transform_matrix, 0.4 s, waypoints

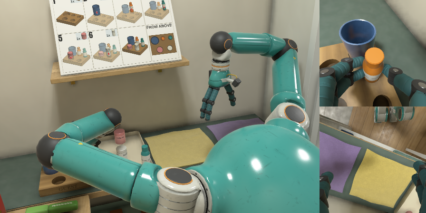R 323 -184 223, 0 0 -100, 0 100 0, 126, tips 0 -75 146, 12 74 147, -12 74 147. L 660 256 75, 55 52 -65, 70 -72 2, 25, tips 0 22 145, 12 -20 146, -12 -20 146. Base. Camera -331 599 703, 71 -56 -42, -64 -77 -6
right matrix: -1.000 0.000 0.000 0.323 0.000 1.000 0.000 -0.184 0.000 0.000 -1.000 0.223; gripper: 0.126; thumb: 0.000 -0.075 0.146; index: 0.012 0.074 0.147; middle: -0.012 0.074 0.147
left matrix: 0.457 0.698 0.551 0.660 0.462 -0.716 0.524 0.256 0.760 0.016 -0.650 0.075; gripper: 0.025; thumb: 0.000 0.022 0.145; index: 0.012 -0.020 0.146; middle: -0.012 -0.020 0.146
base: 0.000 0.000 0.000

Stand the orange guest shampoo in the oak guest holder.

left matrix: 0.457 0.698 0.551 0.661 0.462 -0.716 0.524 0.256 0.760 0.016 -0.650 0.083; gripper: 0.031; thumb: 0.000 0.026 0.146; index: 0.012 -0.024 0.147; middle: -0.012 -0.023 0.146
